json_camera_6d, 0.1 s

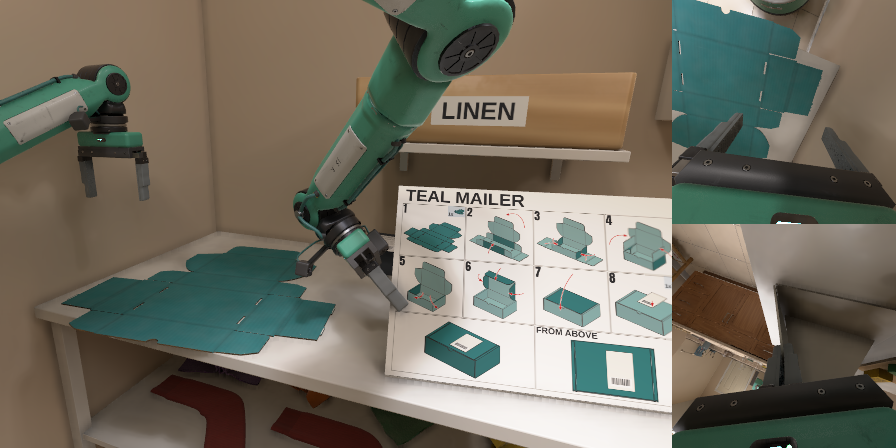R 98 122 624, 60 74 -30, 16 26 95, 3. L -445 -64 814, -2 97 26, -98 -6 17, 110. Base. Camera 377, 2 -97 -26
{"right": {"position": [0.098, 0.122, 0.624], "rotation": [-0.783, 0.620, -0.039, 0.159, 0.261, 0.952], "gripper": 0.003}, "left": {"position": [-0.445, -0.064, 0.814], "rotation": [-0.183, 0.250, -0.951, -0.983, -0.064, 0.173], "gripper": 0.110}, "base": [0.000, 0.000, 0.000]}

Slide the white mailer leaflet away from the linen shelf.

{"right": {"position": [0.129, 0.132, 0.587], "rotation": [-0.757, 0.646, -0.100, 0.090, 0.253, 0.963], "gripper": 0.000}, "left": {"position": [-0.445, -0.064, 0.814], "rotation": [-0.183, 0.251, -0.950, -0.983, -0.063, 0.173], "gripper": 0.110}, "base": [0.000, 0.000, 0.000]}
